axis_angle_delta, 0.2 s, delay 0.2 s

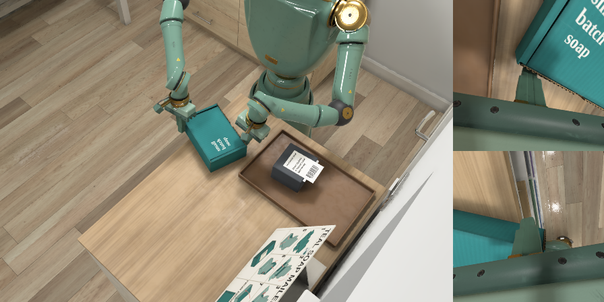R 620 -59 847, 17 14 -98, 2 -99 -14, 0. L 514 157 849, 10 -14 -98, -2 -99 14, 0. Base. Camera 1219 616 2061, -43 -34 -84, -64 77 2

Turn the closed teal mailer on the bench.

right position: -4.7 -1.1 0.0; rotation: -0.16 0.97 0.16 0.2
left position: 4.8 1.4 0.1; rotation: 0.23 -0.95 0.21 0.4
base: 0.0 0.0 0.0
